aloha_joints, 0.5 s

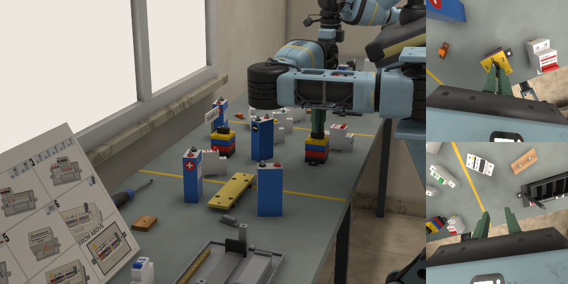R joints 127 80 -82 118 -78 106 -136, 387 -410 1063, 0 1 -100, -8 -100 -1, 33. L joints 114 5 -87 111 -91 94 -115, 339 -51 957, 1 0 -100, -65 -76 -1, 8. Torso joints 421. Base. Camera 23 1484 1470, 36 -87 -34, -93 -38 -2
[1.985, 0.088, -1.516, 1.942, -1.582, 1.632, -1.999, 0.07, 2.222, 1.403, -1.428, 2.060, -1.365, 1.855, -2.371, 0.30, 0.421, 0.000, 0.000, 0.000]

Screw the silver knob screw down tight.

[1.993, 0.087, -1.523, 1.943, -1.577, 1.627, -1.894, 0.21, 2.222, 1.403, -1.429, 2.059, -1.365, 1.854, -2.372, 0.30, 0.421, 0.000, 0.000, 0.000]
